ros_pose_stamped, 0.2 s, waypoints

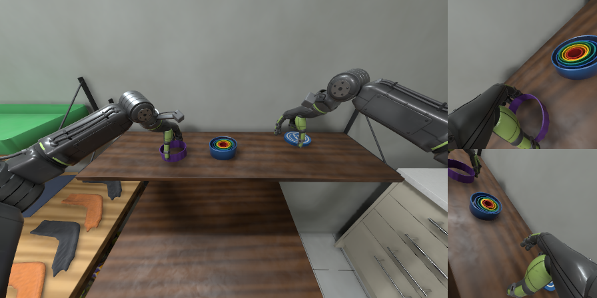R 576 -232 1167, -1 0 -100, 88 47 0, 83, tips 15 -2 124, 24 96 125, 6 96 125, -10 40 66, -22 39 59. L 593 195 1112, -1 0 -100, -99 16 1, 96, tips 15 11 123, 21 -100 125, 4 -100 125, -12 -95 122, -28 -95 107. Base. Head 0 35. Camera 113 0 1444, 82 0 -58, 0 -100 0
right_pose: {position: {x: 0.5762, y: -0.2320, z: 1.1672}, orientation: {x: -0.513, y: -0.858, z: 0.001, w: 0.003}}
right_gripper: {position: 0.0831}
right_thumb: {thumb_x: 0.0150, thumb_y: -0.0019, thumb_z: 0.1245}
right_index: {index_x: 0.0241, index_y: 0.0963, index_z: 0.1252}
right_middle: {middle_x: 0.0062, middle_y: 0.0960, middle_z: 0.1253}
right_ring: {ring_x: -0.0099, ring_y: 0.0400, ring_z: 0.0661}
right_little: {little_x: -0.0215, little_y: 0.0387, little_z: 0.0594}
left_pose: {position: {x: 0.5930, y: 0.1950, z: 1.1124}, orientation: {x: 0.649, y: -0.761, z: -0.003, w: 0.004}}
left_gripper: {position: 0.0960}
left_thumb: {thumb_x: 0.0151, thumb_y: 0.0112, thumb_z: 0.1231}
left_index: {index_x: 0.0213, index_y: -0.1003, index_z: 0.1254}
left_middle: {middle_x: 0.0042, middle_y: -0.1002, middle_z: 0.1252}
left_ring: {ring_x: -0.0124, ring_y: -0.0953, ring_z: 0.1215}
left_little: {little_x: -0.0275, little_y: -0.0954, little_z: 0.1067}
base: {forward: 0.0000, left: 0.0000, turn_left: 0.000}
head: {pan: 0.001, tilt: 0.611}

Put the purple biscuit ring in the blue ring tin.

right_pose: {position: {x: 0.5759, y: -0.2320, z: 1.1674}, orientation: {x: -0.513, y: -0.858, z: 0.001, w: 0.003}}
right_gripper: {position: 0.0825}
right_index: {index_x: 0.0240, index_y: 0.0965, index_z: 0.1252}
right_middle: {middle_x: 0.0061, middle_y: 0.0966, middle_z: 0.1252}
right_little: {little_x: -0.0214, little_y: 0.0387, little_z: 0.0595}
left_pose: {position: {x: 0.5939, y: 0.1912, z: 1.1329}, orientation: {x: 0.649, y: -0.761, z: -0.003, w: 0.004}}
left_gripper: {position: 0.0819}
left_thumb: {thumb_x: 0.0148, thumb_y: 0.0029, thumb_z: 0.1251}
left_index: {index_x: 0.0211, index_y: -0.0957, index_z: 0.1265}
left_middle: {middle_x: 0.0042, middle_y: -0.0969, middle_z: 0.1253}
left_ring: {ring_x: -0.0124, ring_y: -0.0939, ring_z: 0.1216}
left_little: {little_x: -0.0272, little_y: -0.0952, little_z: 0.1066}
head: {pan: 0.001, tilt: 0.613}
